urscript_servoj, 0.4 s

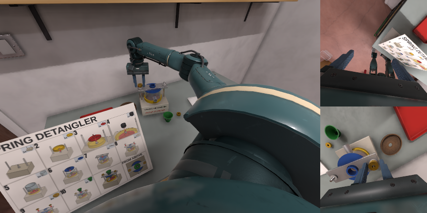R joints 81 53 -73 57 -100 96 -129, 552 -464 185, 0 1 -100, 73 68 1, 34. L joints 132 42 -113 89 -60 97 -137, 464 230 390, 0 0 -100, 0 -100 0, 110. Torso joints 456. Base. Head -51 41. Camera 82 -65 551, 47 -58 -66, -78 -63 0
servoj([1.4210, 0.9182, -1.2727, 1.0010, -1.7368, 1.6678, -2.2570]) # right
rq_move(176) # right
servoj([2.3055, 0.7251, -1.9681, 1.5570, -1.0420, 1.7006, -2.3842]) # left
rq_move(0) # left
set_torso([0.456])
set_base([0.000, 0.000, 0.0000])
set_head([-0.8928, 0.7235])

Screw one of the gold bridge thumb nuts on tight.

servoj([1.4267, 0.9190, -1.2835, 1.0002, -1.7313, 1.6656, -2.6673]) # right
rq_move(208) # right
set_base([0.000, 0.000, -0.0001])
set_head([-0.8901, 0.7224])
